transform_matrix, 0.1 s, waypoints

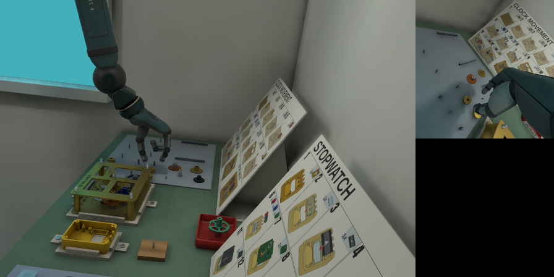R 592 -139 857, 0 0 -100, 96 -28 0, 17, tips 16 25 125, 15 70 125, 6 43 74. Base. Camera 257 -950 1230, 49 80 -33, 87 -49 10
matrix: 0.283 0.959 0.000 0.592 0.959 -0.283 0.003 -0.139 0.003 0.000 -1.000 0.857; gripper: 0.017; thumb: 0.016 0.025 0.125; index: 0.015 0.070 0.125; middle: 0.006 0.043 0.074
base: 0.000 0.000 0.000

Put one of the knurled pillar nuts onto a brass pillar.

matrix: 0.284 0.959 0.002 0.591 0.959 -0.284 0.004 -0.138 0.005 0.001 -1.000 0.853; index: 0.015 0.069 0.125; middle: 0.007 0.044 0.075
base: 0.000 0.000 -0.001
